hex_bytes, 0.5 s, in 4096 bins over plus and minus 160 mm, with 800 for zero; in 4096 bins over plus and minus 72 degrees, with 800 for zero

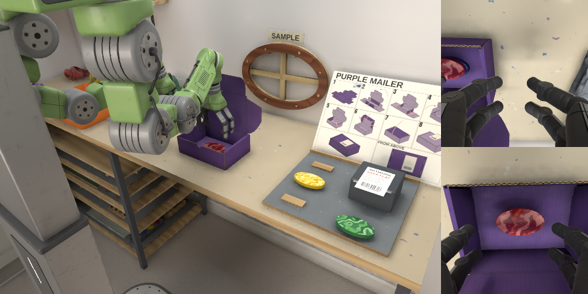R -58 575 1085, 0 100 1, -78 0 62, 98, tips 19 -59 147, 18 56 147, -18 53 147, -18 -54 147. L -227 528 1180, 13 98 16, -78 0 63, 30, tips 18 23 146, 18 -23 146, -18 -23 146, -18 22 146. Base. Camera 682, -4 51 86, 100 7 0

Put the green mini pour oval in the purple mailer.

8F12AC76780080080023E80181480180080F8018008188018007EB8018007FB7FF800800800C30800800800800800800800800800800800800800800800
